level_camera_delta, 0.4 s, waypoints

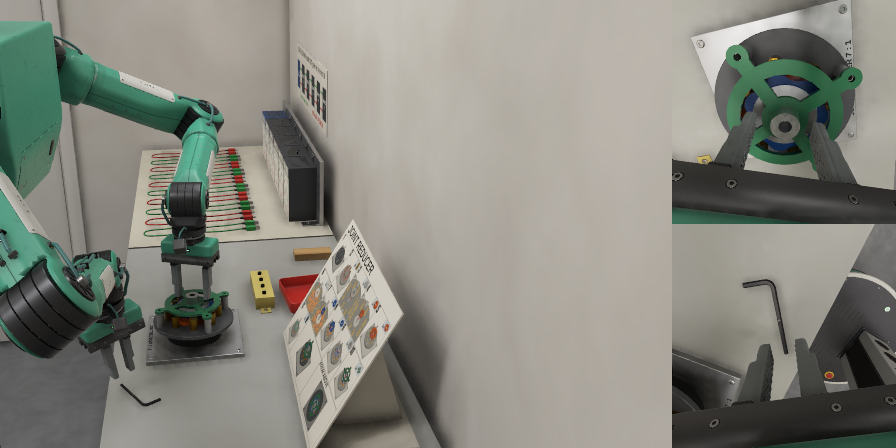R -394 781 1234, 9 99 10, -74 13 -66, 22. L -296 732 1455, 0 100 0, -98 0 20, 53. Base. Camera 843, 0 37 93, 100 -1 0

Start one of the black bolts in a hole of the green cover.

R500500501 L558497631500448500470 B500500500
